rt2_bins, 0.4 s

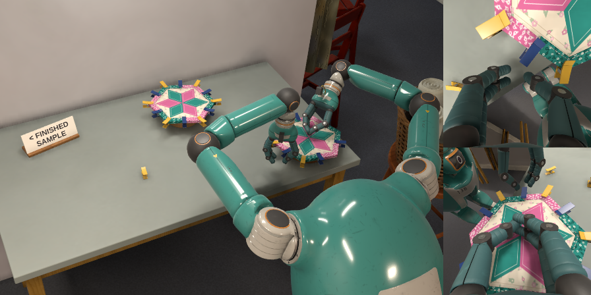R 510 -168 901, -41 71 -57, 90 42 -13, 0, tips 0 -4 144, 12 1 145, -12 1 145. L 461 -26 870, 0 0 -100, -66 -75 1, 20, tips 0 19 145, 12 -18 146, -12 -18 147. Base. Camera -693 833 2182, 65 -36 -67, -45 -89 5

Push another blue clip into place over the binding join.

0 128 127 126 128 128 128 255 128 115 135 128 138 133 128 138 133 128 128 128 128 128 128 212 128 128 128 128 128 128 128 128 128 128 128 128
